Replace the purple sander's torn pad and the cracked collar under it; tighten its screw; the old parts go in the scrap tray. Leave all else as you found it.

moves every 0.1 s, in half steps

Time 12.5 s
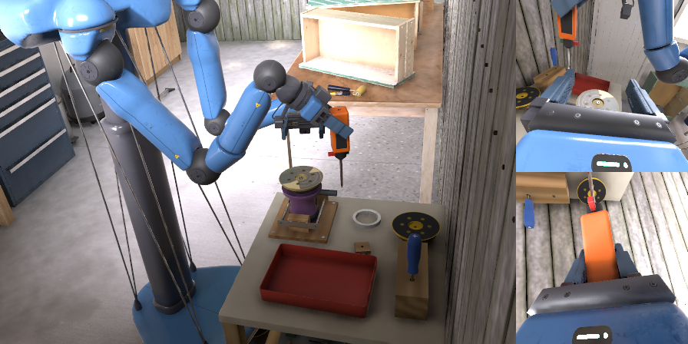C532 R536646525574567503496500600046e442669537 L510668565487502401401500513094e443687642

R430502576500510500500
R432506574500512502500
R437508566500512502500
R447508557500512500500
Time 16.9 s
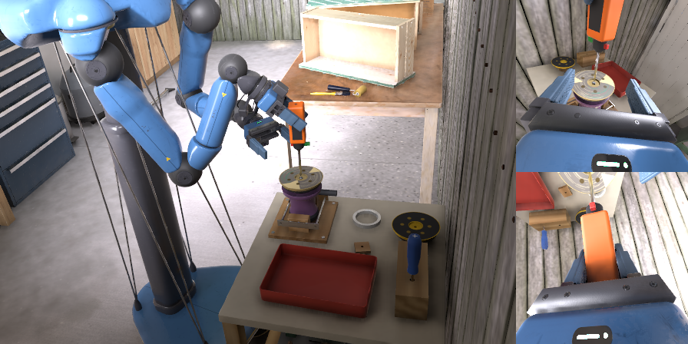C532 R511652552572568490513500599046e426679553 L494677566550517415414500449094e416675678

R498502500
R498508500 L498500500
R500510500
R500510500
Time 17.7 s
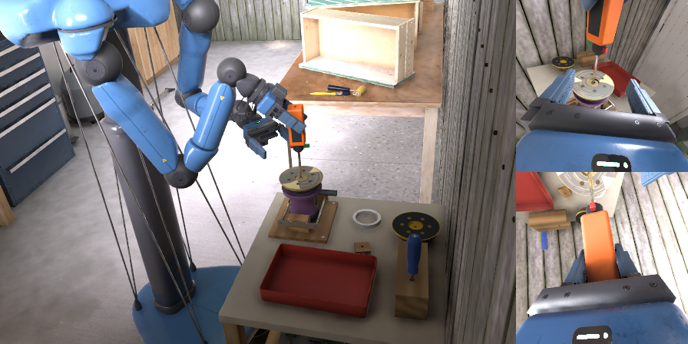C532 R511654552573567490514499599046e423680553 L494677566550517415414500449094e416674678

hold
hold
hold
hold
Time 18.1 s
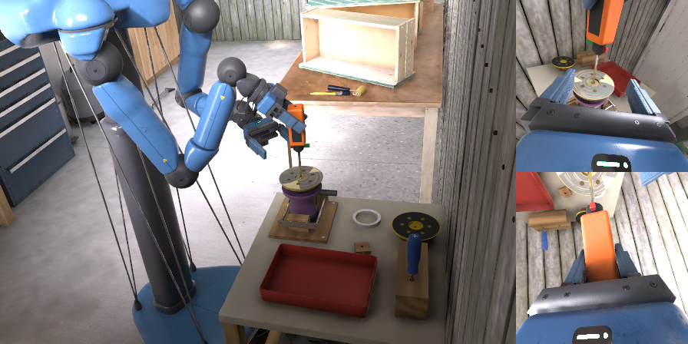C532 R511653552573567490514499599046e424680553 L494678566550517415414500449094e416675678

hold
hold
R504516500
hold
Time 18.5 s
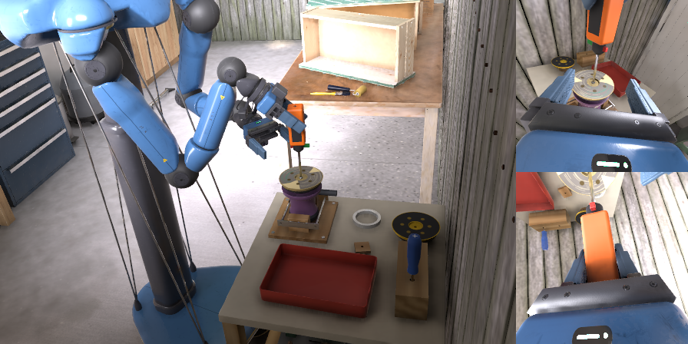C532 R511653552573568490514500599047e424680553 L494678566550517415414500449094e416675678

hold
R502514498
hold
hold
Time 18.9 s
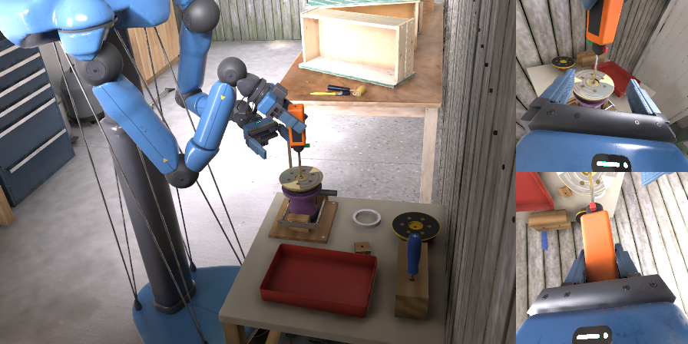C532 R511653552573568490514499599046e424680553 L494677566550517415414500449094e416675678

R502514500
hold
hold
hold
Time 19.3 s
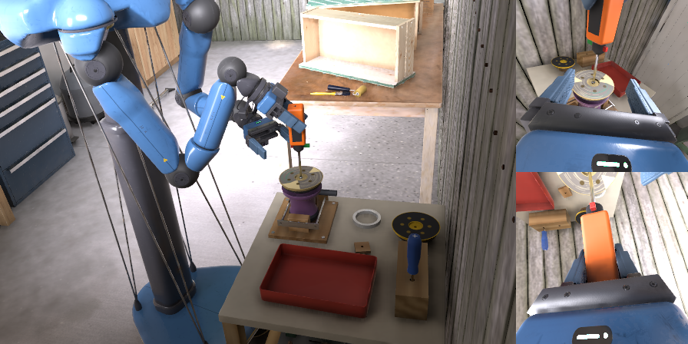C532 R511653552573568490514500599046e424680553 L494677566550517415414500449094e416675678

R502514498
hold
R502514500
R502514500
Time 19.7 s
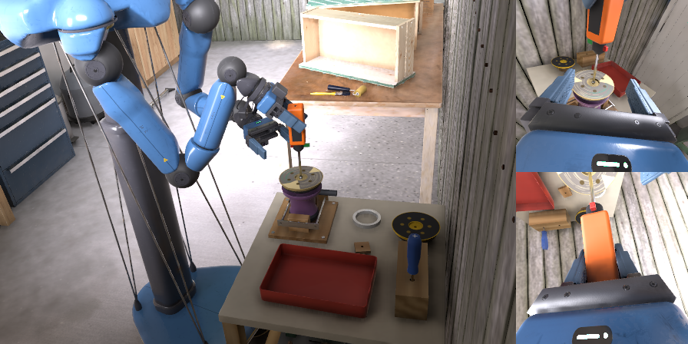C532 R511653552573568490514500599046e424680553 L494677566550517415414500449094e416675678

hold
hold
hold
hold
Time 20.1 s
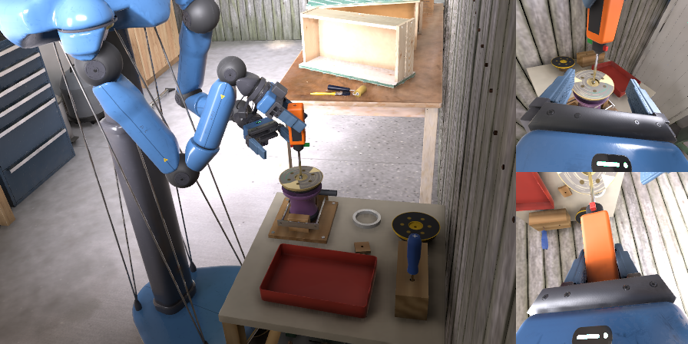C532 R511653552573567490514500599046e424680553 L494677566550517415414500449094e416675678

hold
R502516498
hold
hold
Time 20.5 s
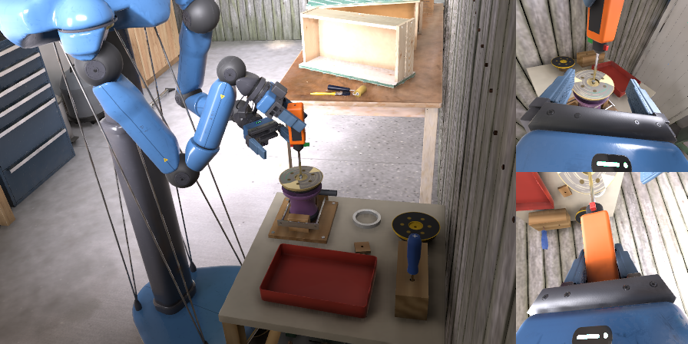C532 R511652552573567490514499599046e424680553 L494677566550517415414500449094e416675678

R502516500
hold
hold
hold
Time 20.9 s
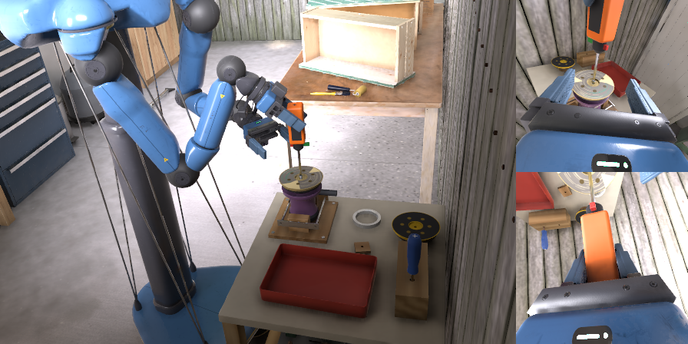C532 R511652552573567490514500599046e424680553 L494677566550517415414500449094e416675678

hold
hold
R504516498
hold
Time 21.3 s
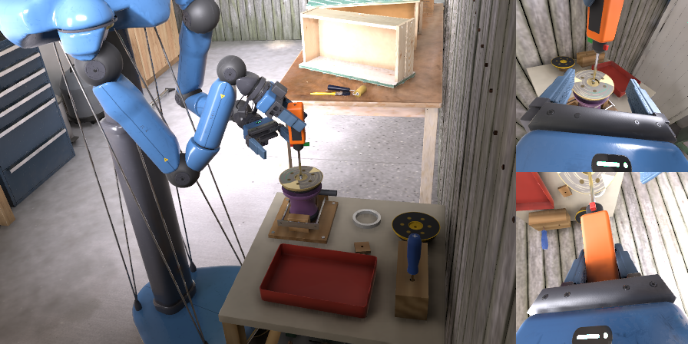C532 R511652552573568490514499599046e425680553 L494677566550517415414500449094e416675678

hold
hold
hold
hold
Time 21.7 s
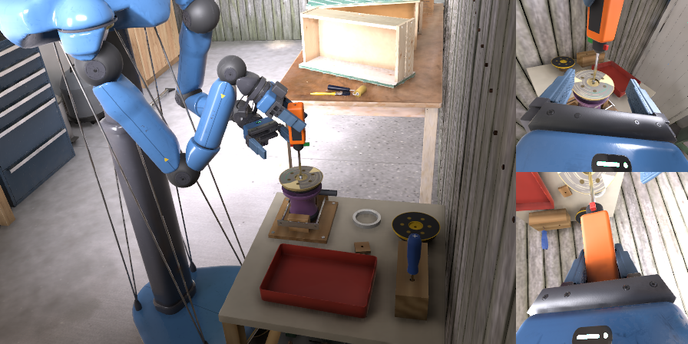C532 R511652552573568490514499599046e425679553 L494677566550517415414500449094e416675678

hold
hold
hold
hold
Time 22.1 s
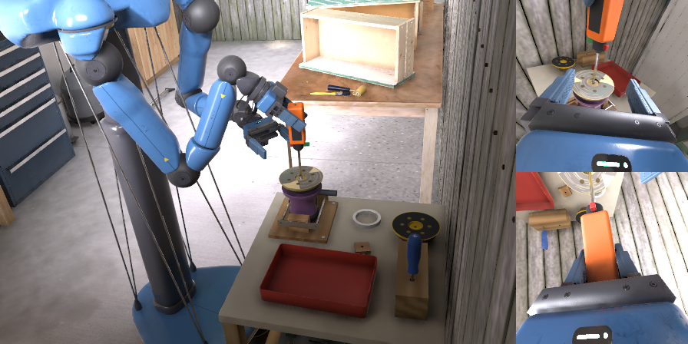C532 R511652552573568490514499599046e425679553 L494677566550517415414500449094e416675678

hold
hold
R502504500 L509506491508508505460
R502490498 L516510481519520510460
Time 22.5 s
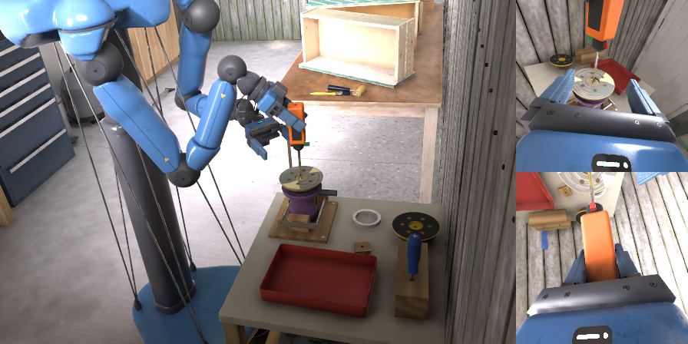C532 R511652552573568490514500599046e425679553 L495678565546522414412500453094e415676676

R503474490 L520510470525530512460
R506464479500498500500 L519510464529538512500
R512474457500492500500 L521512464535542511460
R520492430500488500500 L521514468537542509460
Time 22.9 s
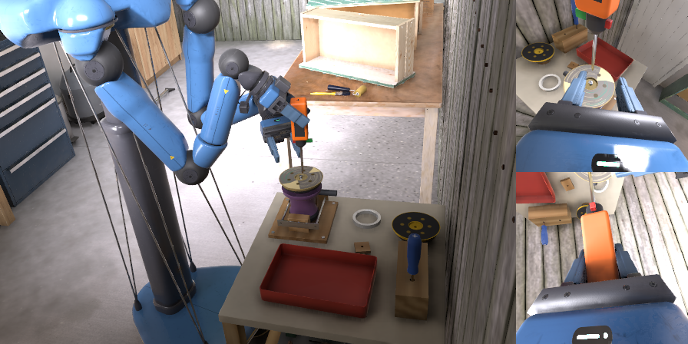C532 R513647545572569493509500600046e432676550 L500681557518545413402500480048e427685655

R526506409500486500500 L522516470537540507468
R530510401500486500500 L522514472537538505500
R527512397500486498500 L518510478532532501500
R523512398500486498500 L513508485524526500500
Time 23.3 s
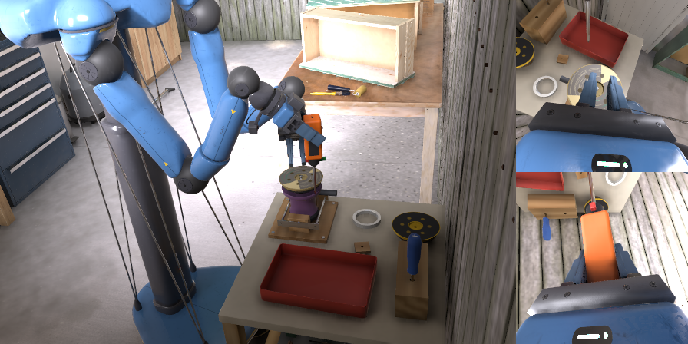C532 R520650523573569502498499600046e433675537 L505683551495566425400500506023e450687637

R513512396500490500500 L507506491516518499500
R501512396 L504502496510510499500
R487512395 L502500498
R477512394498504498500 L500500500
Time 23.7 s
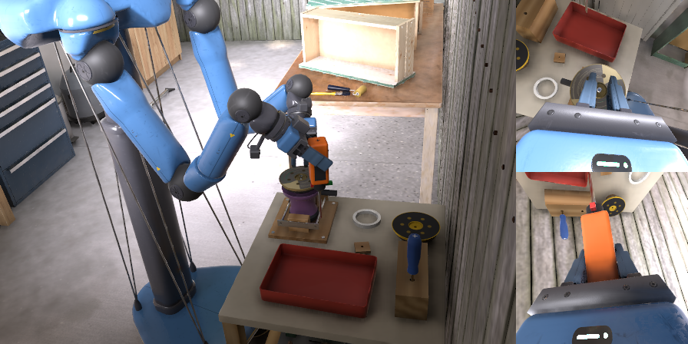C532 R519653499573569504495499600046e432673525 L506684550490570430401500513023e457685632

R469514396498508500500
R461514399500512500500
R455512399500514500500
R449514402500516500500
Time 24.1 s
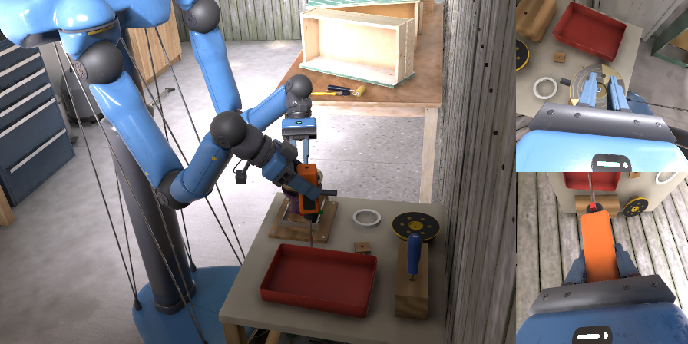C532 R511657476573569498504499600046e426672517 L506684550491570430401500513023e457685632

R445514402500520500500
R442512405500522500500
R438512409498522500500
R436512413498522500500
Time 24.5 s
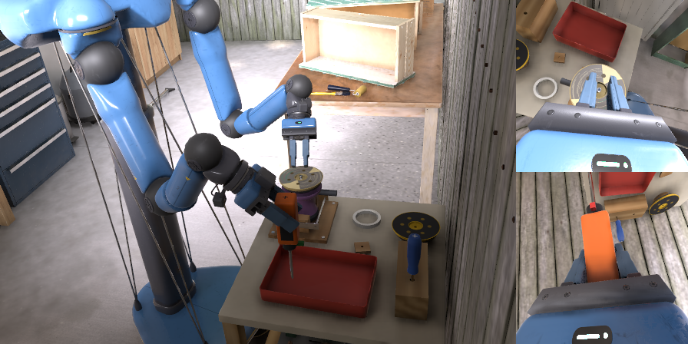C532 R499660458572568487518499598046e420673511 L506684550491570430401500513023e457685632

R446508428500518500500
R460504449500514500500
R480502474
hold
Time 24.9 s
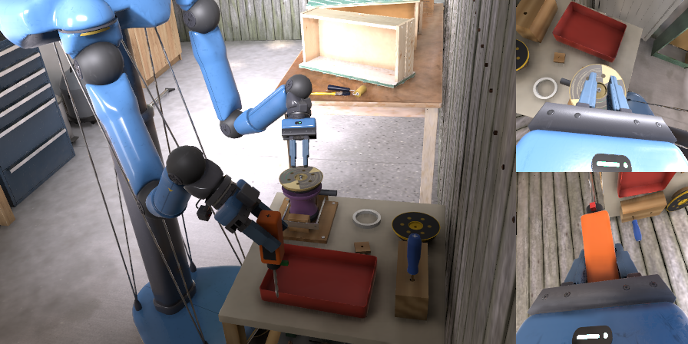C532 R490662445570568480528499596046e416673508 L506684550491570430401500513023e457685632

hold
hold
R498496502
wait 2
R498496502 L498498500
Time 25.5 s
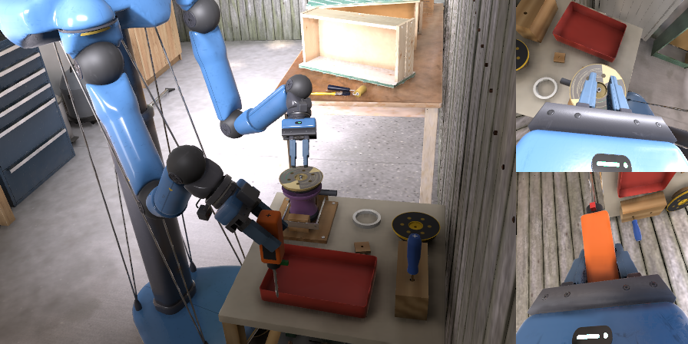C532 R490661446570568480528500596046e416673508 L506684550491570430401500513023e457685632

hold
hold
hold
L500512502502502500500
L502526502
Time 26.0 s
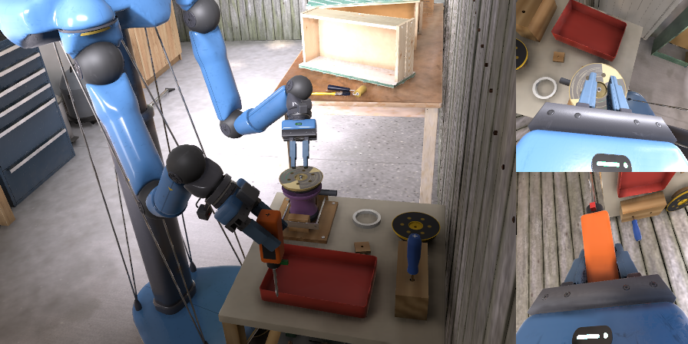C532 R490661446570568480528500596046e416673508 L506685550490571430401500514023e457685632

L502530502
L500524502
L498518502
L498514500
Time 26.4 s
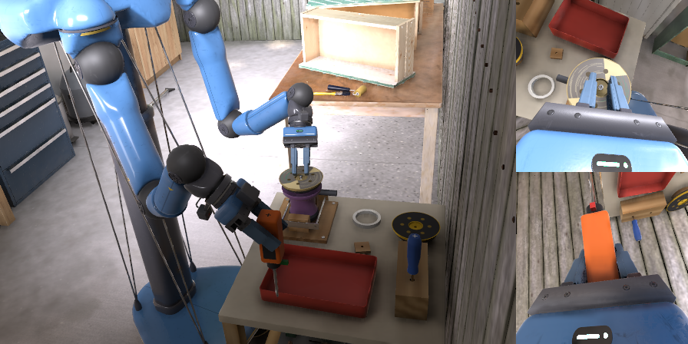C532 R490661446570568480528500596046e416673508 L506691550490571430401500514023e455686634

hold
hold
L500500502500500500478
hold
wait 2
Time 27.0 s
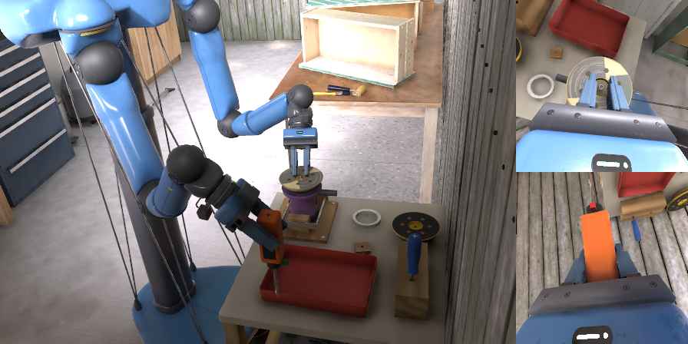C532 R490661446570568480528500596046e416673508 L506692550490571430401500514018e454686634

hold
L500500500
hold
hold
L500488500
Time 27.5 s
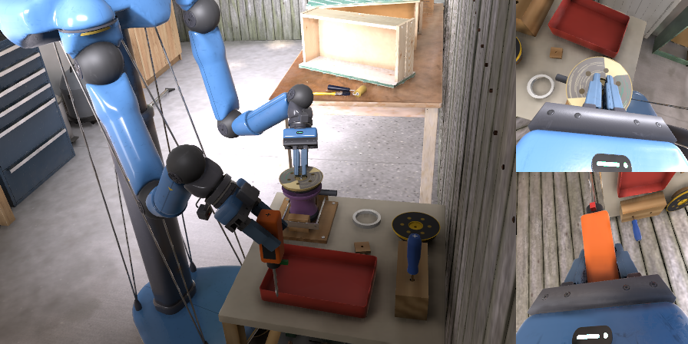C532 R490661446570568480528500596046e416673509 L506692550490571430401500514010e455686634

L502476502
L510462503
L525456508
L554460517
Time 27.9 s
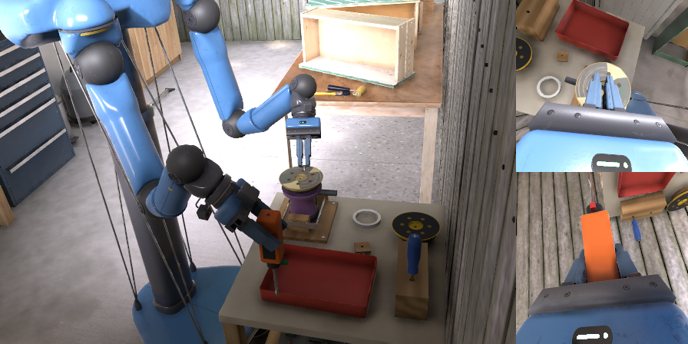C532 R490661446570568480528500596046e416673509 L510683551490571430401500514010e459685631

L580470523
L596484522
L599498512
L585528487
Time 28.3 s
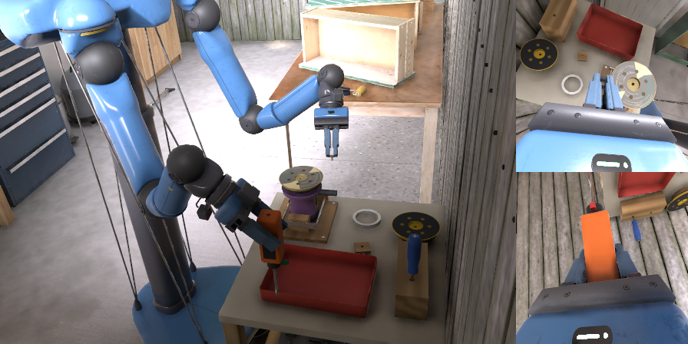C532 R490661446570569480528500596046e416673508 L531681554489571430401499514010e474680627

L567556460
L545574444
L531580437
L521584436
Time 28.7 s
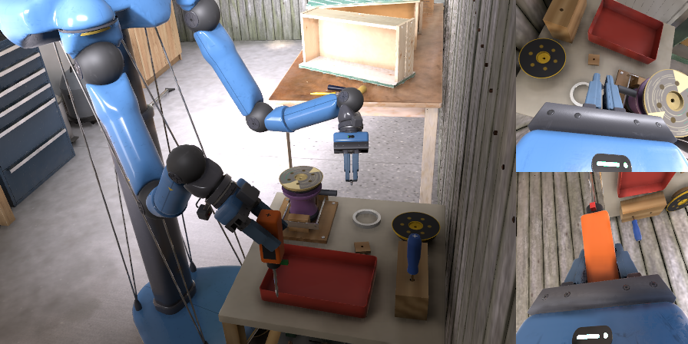C532 R490661446570569480528500596046e416673509 L541698542489571430401499514010e480677622

L514582435
L509576439
L506568447
L502556458
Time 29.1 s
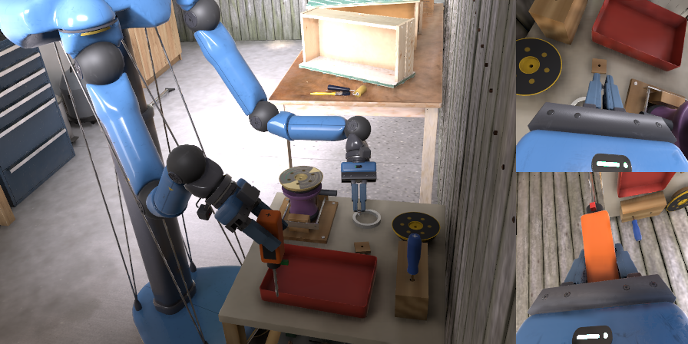C532 R490661446570569480528500596046e416673509 L543712530489571430401499514010e483674616

L501542466
L500528478
L499516488
L497508494
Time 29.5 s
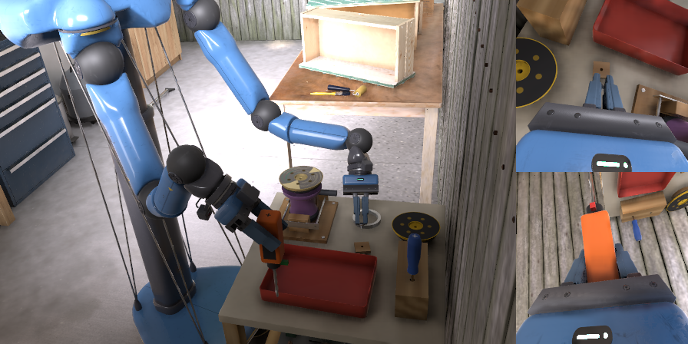C532 R490661446570568480528500596046e416673509 L543719525490571430401500514010e485672613

hold
hold
L500498500
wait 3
L496506482
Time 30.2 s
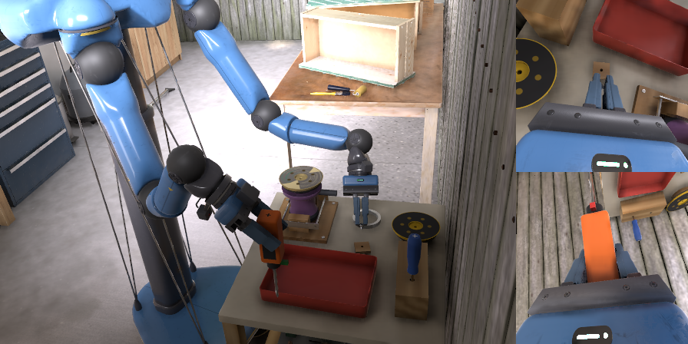C532 R490661446570568480528500596046e416673509 L543720524490571430401500514010e485672612

L495512462
L494514450
L494518448
L497518466
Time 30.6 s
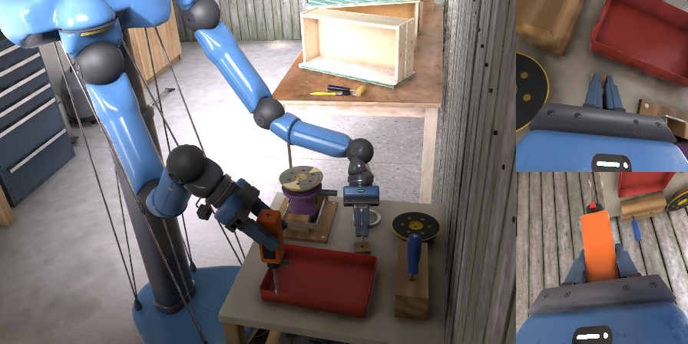C532 R490661446570568480528500596046e416673509 L542723516490571430401499514010e488667606

L499514486
L500514498
L498514502
hold
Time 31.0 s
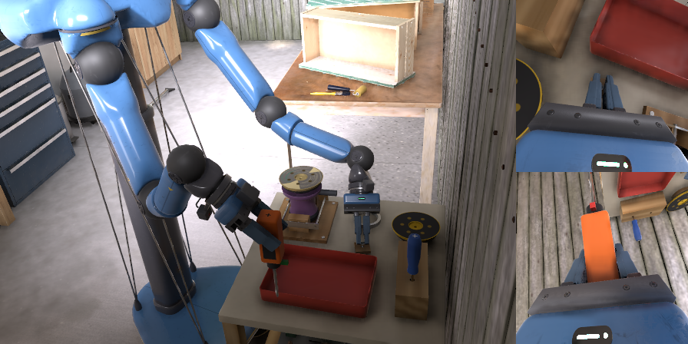C532 R490661446570568480528500596046e416673509 L542727513490571430401500514010e489665604

hold
L500500500
hold
hold
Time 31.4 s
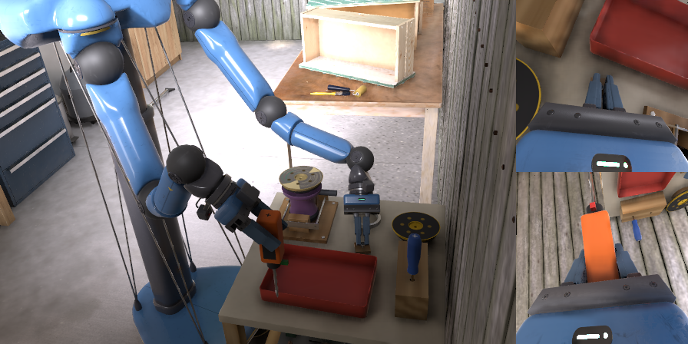C532 R490661446570568480528500596046e416673509 L542727512490571430401500514010e489665604

L498500502500500498510
hold
L500500500500500500500
hold
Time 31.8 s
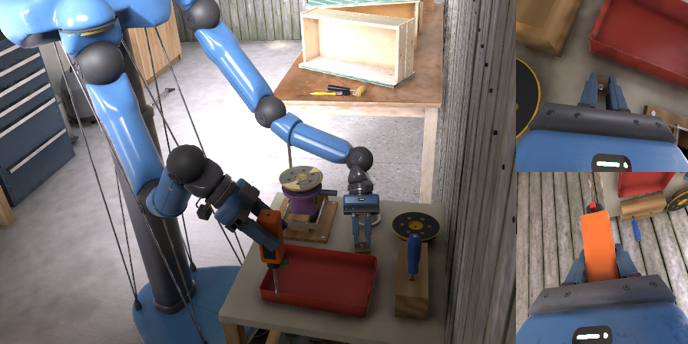C532 R490661446570568480528500596046e416673509 L542727513490571430401500514020e489665604

L500494500
L498478502
L498458502
L500436500
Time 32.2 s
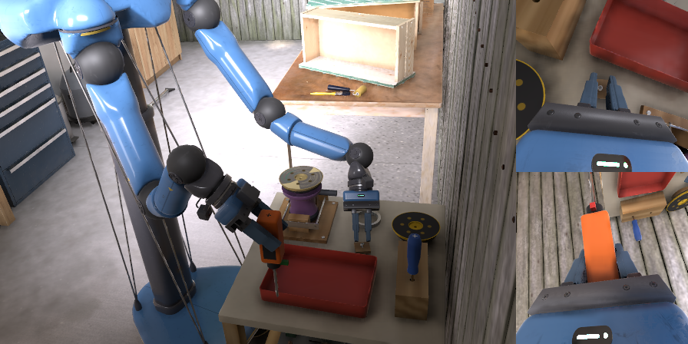C532 R490661446570569480528500596046e416673508 L542724513490571430401500514020e488667605

L500418500
L498404500
L498396500
L498392500
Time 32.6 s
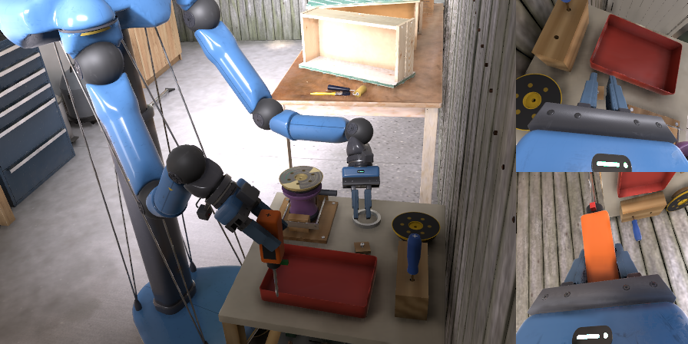C532 R490661446570568480528500596046e416673508 L542702513491571430401500514020e487667605

L498392502
L491394511496504494500
L482398522489506489500
L469408537482510481500
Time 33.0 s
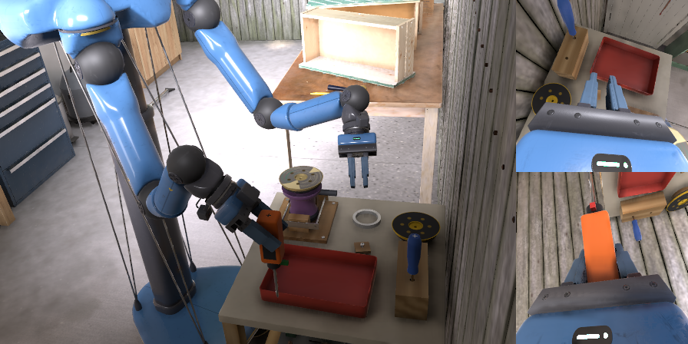C532 R490661446570569480528500596046e416673508 L540679515492569428401505515020e487667606

L458420552477514470500
L447438565473516460500
R498496502500502500500 L442454571470516454500
L440468575469514448500
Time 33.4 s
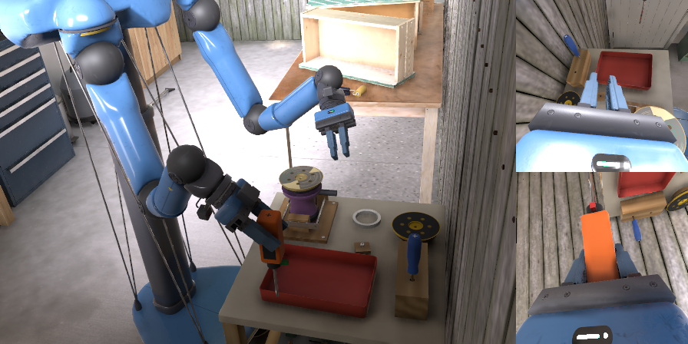C532 R490661446570569480528499596046e416673509 L529665528502554416409536522020e476678618

L439480580471510442500
L437490582475506438500
L437496582476504436500
L439506582478500436500
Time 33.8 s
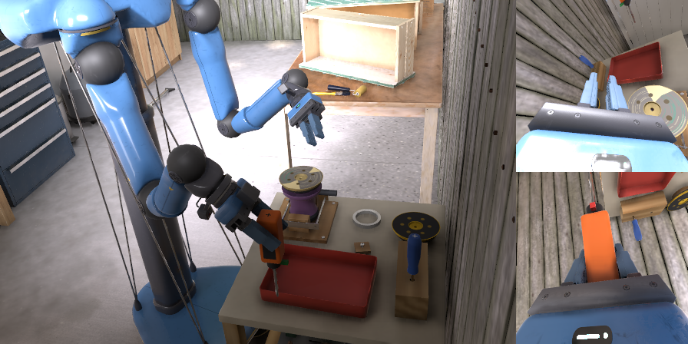C532 R490661446570569480529499596046e416673509 L518662544515535408432572516020e450687638

L441516579482496435500
L446530573487494441500
L453540564489492447500
L462556553492490455500
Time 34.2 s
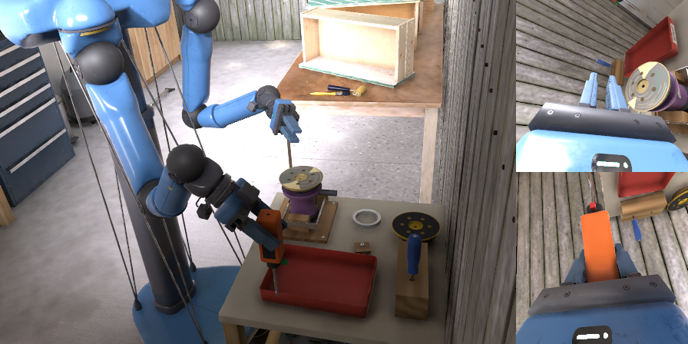C532 R490661446570569479529499596046e416673509 L504667562531511405476597503020e419682656

L470572543495492462500
L477586534497492470500
L484596523500494480500
L491588515501498488500
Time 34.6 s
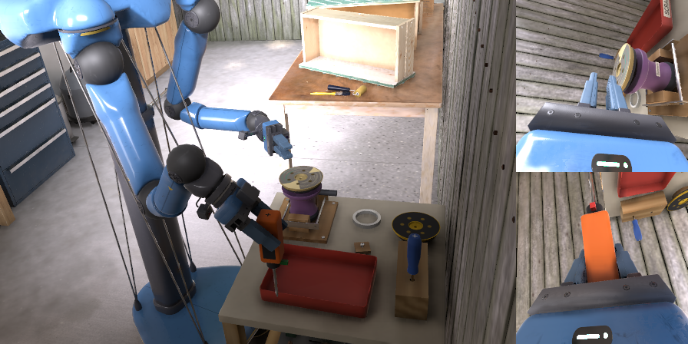C532 R490661446570569479529499596046e416673509 L499686570538501407498600500020e407677662

L497566506
L500542500
L500518498500500500500
hold
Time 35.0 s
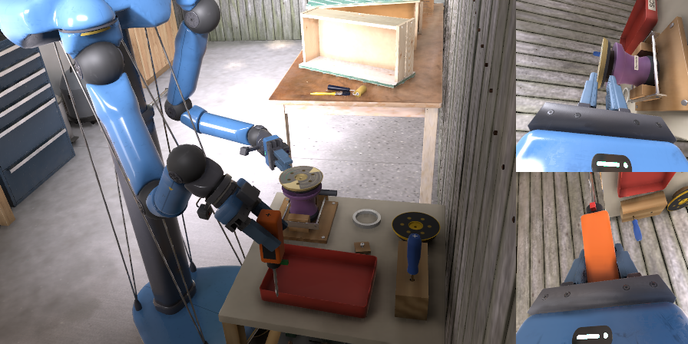C532 R490661446570569479529499596046e416673509 L499696571538500407501600500020e407677661

hold
hold
hold
L505500490
L510498479
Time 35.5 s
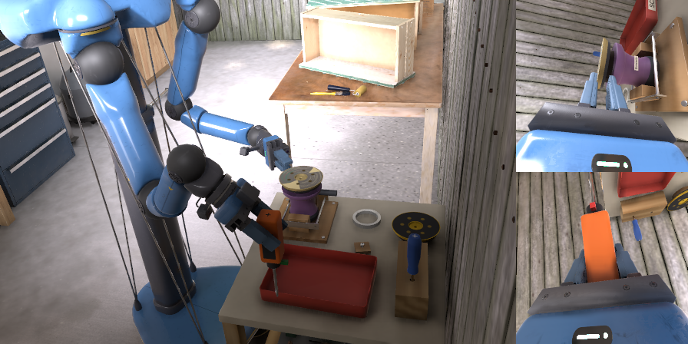C532 R490661446570569479529499596046e416673509 L499696570538500407500600500020e408678661

L510498477
L510500477
L508500479
L507498483500500500480
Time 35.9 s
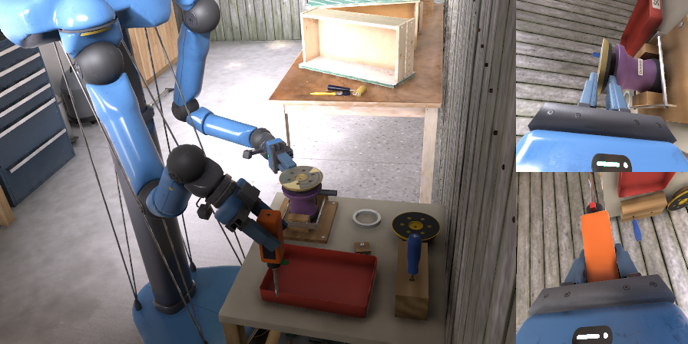C532 R490661446570569479529499596046e416673509 L501696565538500407500600500020e414679662

L505498490
hold
hold
hold
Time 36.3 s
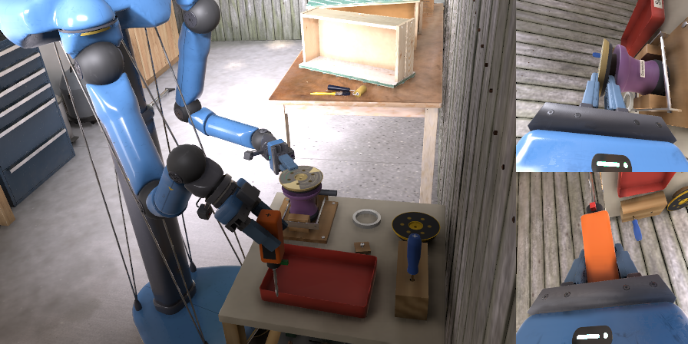C532 R490661446570569479529499596046e416673509 L502696563538500407500600500016e415680662

hold
hold
L500492500
L500482500
L502468498500500500500
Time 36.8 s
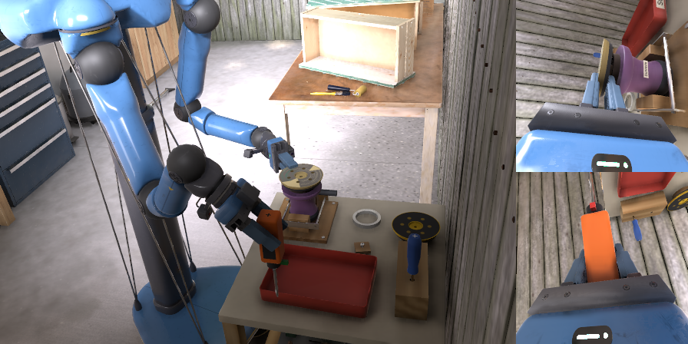C532 R490661446570569479529499596046e416673509 L502694563538500407500600500016e415680662

L505460494502500502500
L524460476506504503500
L544466456510506503500
L561470441516506505500
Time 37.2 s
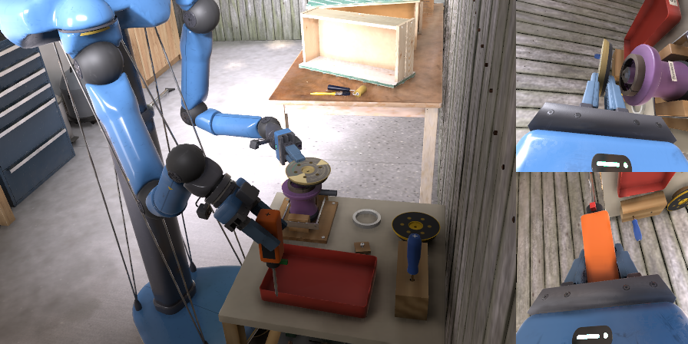C532 R490661446570569479529500596046e416673509 L509686556535507407498600507016e421683658

L568472432521506508500
L570474430521504510500
L568476428521504508500
L559482421523500508500
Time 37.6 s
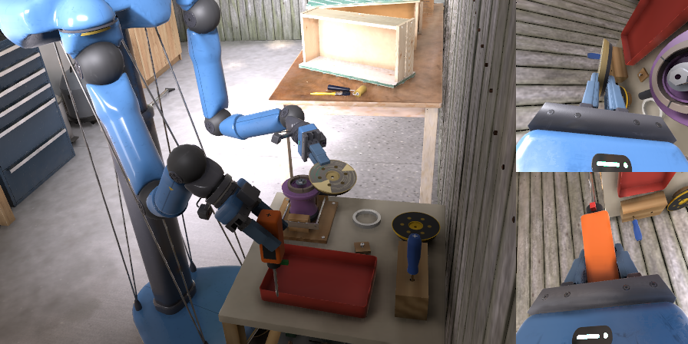C532 R490661446570569479529499596046e416673509 L524681539531525408492597524016e443687643

L549492414525492510500
L532504407525484510500
L514514402525478510500
L496526404523472512500
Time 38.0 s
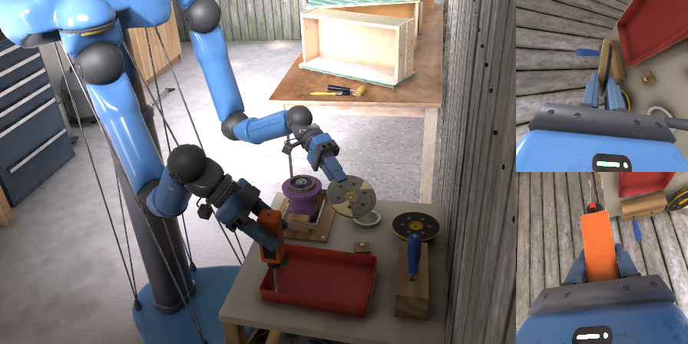C532 R490661446570569479529500596046e416673509 L531682521538543418482590539016e459684625

L480534407521466512500
L470540412519464512500
L463544415517464513500
L461548419515464515500
